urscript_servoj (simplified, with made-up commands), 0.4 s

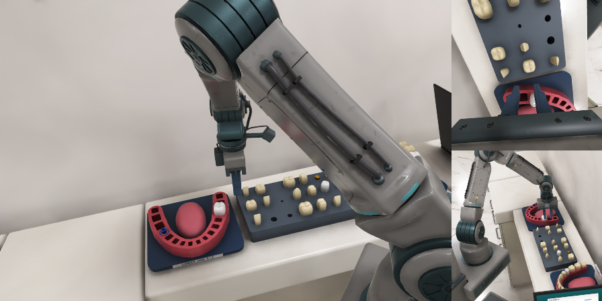R joints -19 39 -50 114 43 47 85, 495 -155 107, 1 0 -100, -62 78 0, 25. Torso joints 532. Base. Camera 77 379 627, 54 -66 -52, -81 -58 -11
servoj([-0.3284, 0.6866, -0.8765, 1.9848, 0.7464, 0.8162, 1.4886])
rq_move(198)
set_torso([0.532])
set_base([0.000, 0.000, 0.0000])

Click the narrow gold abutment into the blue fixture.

servoj([-0.0747, 0.6562, -0.8534, 2.0167, 0.7158, 0.7882, 1.1923])
set_base([0.000, 0.000, 0.0002])
